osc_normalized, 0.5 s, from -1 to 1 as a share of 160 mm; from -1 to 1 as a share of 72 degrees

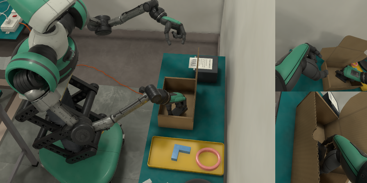R 598 -39 23, 28 -16 -95, 56 83 2, 54, tips 14 -1 124, 15 93 126, 6 45 65, -10 42 58, -22 42 52. L 563 207 230, 17 -82 -55, -98 -20 -1, 29, tips 15 -16 124, 15 -77 125, 6 -43 74, -10 -40 66, -22 -39 59. Base. Camera 682 -970 1236, -18 64 -75, 98 17 -9

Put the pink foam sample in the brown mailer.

[-0.003, -0.003, 0.298, 0.000, 0.000, 0.000, -0.49, 0.006, -0.065, -0.011, 0.000, 0.073, -0.012, 0.000, -0.006, 0.055, 0.001, -0.014, 0.036, 0.002, -0.011, 0.038, 0.000, 0.000, 0.000, 0.000, 0.000, 0.000, 0.40, 0.000, 0.000, 0.000, 0.000, 0.000, 0.000, 0.000, 0.000, 0.000, 0.000, 0.000, 0.000, 0.000, 0.000, 0.000, 0.000, 0.000, 0.000]
